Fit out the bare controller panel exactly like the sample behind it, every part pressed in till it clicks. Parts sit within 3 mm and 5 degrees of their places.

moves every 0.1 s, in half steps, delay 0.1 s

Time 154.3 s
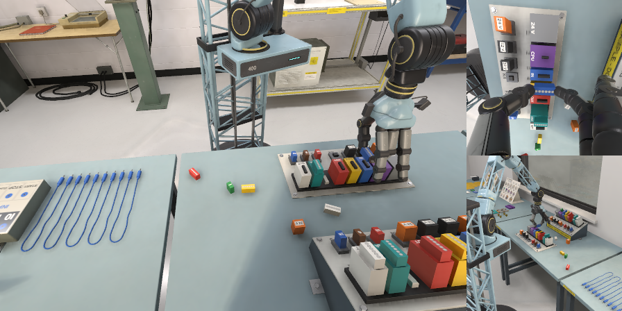C543 R595614375500600499511499401035t500470675i530606672m500528677r470596676e573461453

R510512502
R502510500
R500508498500500498500e506506498
R500506498
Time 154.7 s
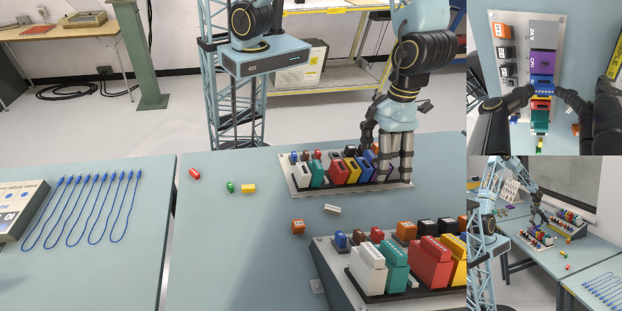C543 R597616375500600499510499401035t500470675i530606672m500528677r470596676e576463452

R500506500
hold
R500504500
hold
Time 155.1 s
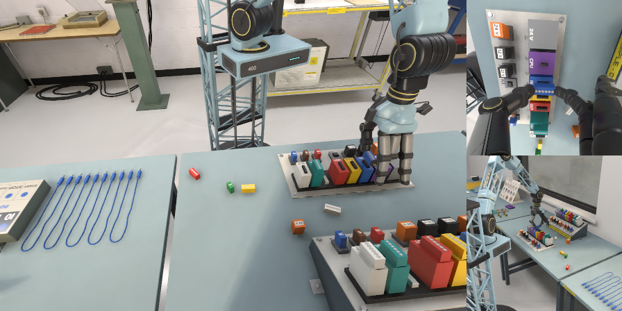C543 R597617375500600499510499401035t500470675i530606672m500528677r470596676e577464452

hold
R498500500
hold
hold
